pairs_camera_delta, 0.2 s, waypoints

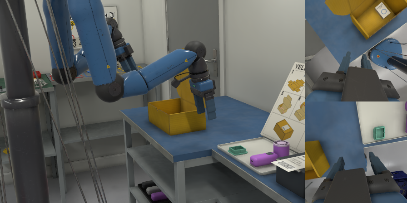R 188 40 1552, 20 94 29, 32 21 -92, 78. L -91 -132 1961, 44 88 17, -45 38 -81, 35. Base. Camera 534, -6 -97 -23

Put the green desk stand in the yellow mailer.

R: position x=+59 y=+35 z=-84 rotation rx=-0.4 ry=+2.3 rz=+0.2 | L: position x=-1 y=+1 z=-1 rotation rx=+0.1 ry=+0.0 rz=+0.0 | base forward=+0 left=+0 turn_left=+0.0
